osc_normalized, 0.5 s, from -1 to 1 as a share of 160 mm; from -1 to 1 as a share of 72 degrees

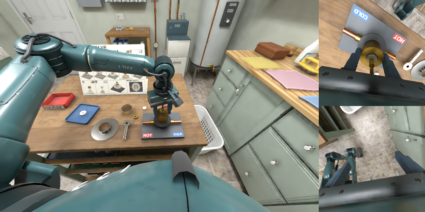R 311 -438 256, 0 0 -100, 0 -100 0, 110. L 420 53 103, -1 -1 -100, -48 88 0, 51. Base. Head 10 46. Camera 109 14 469, 69 12 -72, 17 -99 0

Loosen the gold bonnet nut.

[0.000, 0.000, 0.000, 0.000, 0.000, 0.000, -1.00, 0.001, 0.003, 0.003, 0.008, -0.005, 0.825, 0.24, 0.000, 0.000, 0.000, 0.000, 0.000]
